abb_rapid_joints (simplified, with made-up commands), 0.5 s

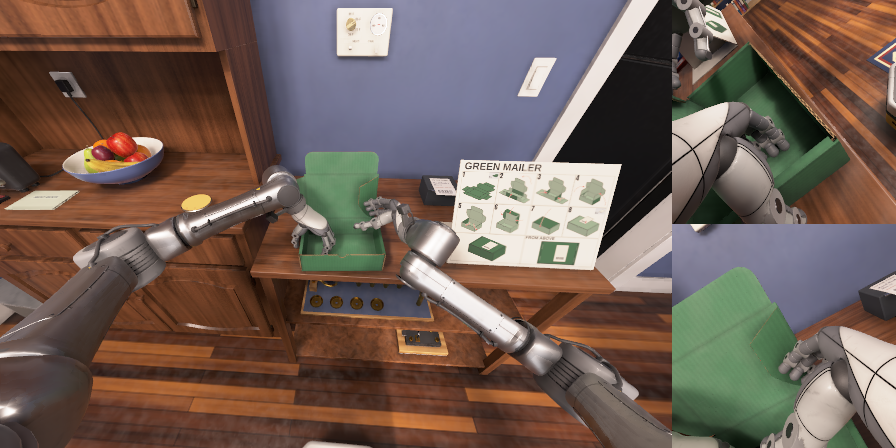R joints 32 34 -43 117 6 -53 117, 687 -34 938, 33 84 -44, 93 -37 0, 74, tips 11 5 134, 25 96 136, 6 97 135, -12 97 132. L joints 57 42 -51 99 82 -77 -31, 649 122 827, 0 20 -98, 0 98 20, 70, tips 12 -8 134, 25 -93 135, 7 -95 135, -11 -95 131. Torso joints 658. Base. Camera 161 8 1366, 75 5 -66, 7 -100 0
T_ROB_R: MoveAbsJ [31.9,33.5,-42.5,117.1,6.0,-52.5,116.9], v10, fine, tool0;
T_ROB_R: g_MoveTo 74.5;
T_ROB_R: Set_thumb [11.2,5.5,133.6];
T_ROB_R: Set_index [25.1,95.8,135.8];
T_ROB_R: Set_middle [6.3,96.5,135.2];
T_ROB_R: Set_ring [-11.5,96.6,131.6];
T_ROB_L: MoveAbsJ [56.6,42.2,-51.1,98.8,82.4,-77.3,-30.8], v10, fine, tool0;
T_ROB_L: g_MoveTo 70.1;
T_ROB_L: Set_thumb [11.6,-8.1,133.7];
T_ROB_L: Set_index [24.9,-93.4,135.3];
T_ROB_L: Set_middle [6.7,-95.2,134.9];
T_ROB_L: Set_ring [-11.1,-94.5,131.0];
Set_torso [658.2];
Set_base [0.0,0.0,0.0];

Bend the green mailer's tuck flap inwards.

T_ROB_R: MoveAbsJ [33.2,51.2,-43.3,123.6,24.3,-44.7,110.0], v150, fine, tool0;
T_ROB_R: g_MoveTo 75.3;
T_ROB_R: Set_thumb [11.1,6.2,133.3];
T_ROB_R: Set_index [25.0,96.7,135.5];
T_ROB_R: Set_middle [6.3,96.0,135.3];
T_ROB_R: Set_ring [-11.5,96.7,131.6];
T_ROB_L: MoveAbsJ [56.7,41.4,-53.0,97.8,80.3,-77.8,-29.9], v20, fine, tool0;
T_ROB_L: g_MoveTo 78.6;
T_ROB_L: Set_thumb [11.1,-8.2,133.7];
T_ROB_L: Set_index [24.8,-108.5,133.7];
T_ROB_L: Set_middle [5.6,-97.0,137.0];
T_ROB_L: Set_ring [-11.1,-94.3,131.0];
Set_torso [655.8];
